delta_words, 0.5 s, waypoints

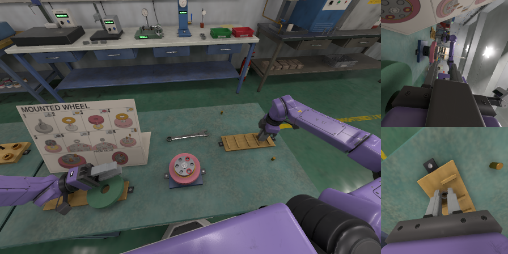R 370 561 397, 0 100 0, -21 0 -98, 18. L -269 457 186, 94 0 34, 0 -100 0, 32. Base. Head -14 50. Camera 584, 0 77 64, 100 0 0

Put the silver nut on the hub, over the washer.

R left 40 up 40 near 19 ccw 25 close 5 L right 0 B500500500
